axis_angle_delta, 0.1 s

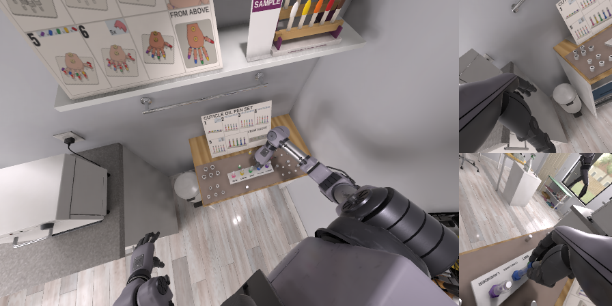R 319 -368 120, 0 0 -100, -14 99 0, 11, tips 15 33 124, 21 58 126, 5 59 125, -11 40 61, -27 37 56. L 300 260 230, 0 0 -100, -97 26 0, 96, tips 15 12 123, 26 -105 124, 5 -106 125, -16 -106 122, -40 -102 103. Base. Camera 206 -37 960, 31 -25 -92, -63 -78 0

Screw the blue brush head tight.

right position: 0.0 0.0 0.0; rotation: 0.00 0.00 -1.00 9.3; gripper: 0.0; thumb: 0.1 1.2 -0.3; index: -0.1 -0.6 -0.2; middle: 0.0 -0.5 -0.2; ring: 0.0 0.0 -0.2; little: 0.0 0.0 -0.2
left position: 0.0 0.0 0.0; thumb: 0.0 0.0 0.0
base: 0.0 0.0 0.0
